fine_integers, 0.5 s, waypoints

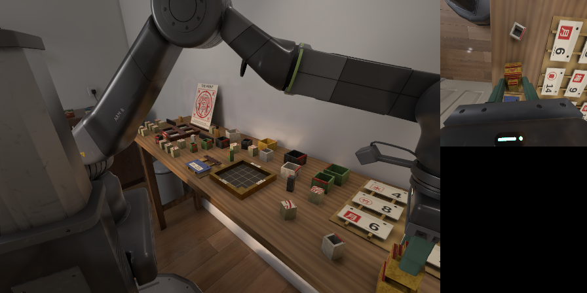R -377 -517 98, 0 1 -100, 46 -89 0, 38. Base. Camera -484 -179 396, 86 -31 -41, -36 -93 -6
-37683,-51735,9840,-30457,-7477,-83,3756,0,0,0

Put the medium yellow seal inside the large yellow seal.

-37902,-51856,6682,-30441,-7618,-42,2759,14,16,1
